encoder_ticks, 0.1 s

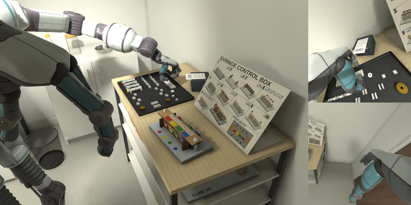R joints 76 68 -35 120 -109 96 -139, 591 -364 534, 0 0 -100, 100 0 0, 119, tips 21 -14 152, 30 130 154, 6 130 155. L joints 35 72 -42 90 38 -55 67, 638 656 77, 1 0 -100, -77 -63 -1, 18, tips 24 -31 133, 25 -85 135, 8 -54 93. Torso joints 556. Base. Camera 769 -581 729, -16 82 -54, 99 14 -7
2912,2818,1648,3408,809,3139,462,119,21,-14,152,30,130,154,6,130,155,2444,2865,1572,3073,2476,1422,2816,18,24,-31,133,25,-85,135,8,-54,93,556,0,0,2048

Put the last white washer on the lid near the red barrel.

2912,2817,1648,3408,809,3139,461,119,21,-14,152,30,130,154,6,130,155,2443,2855,1570,3066,2468,1423,2817,18,24,-32,133,25,-85,135,8,-54,92,556,0,0,2048
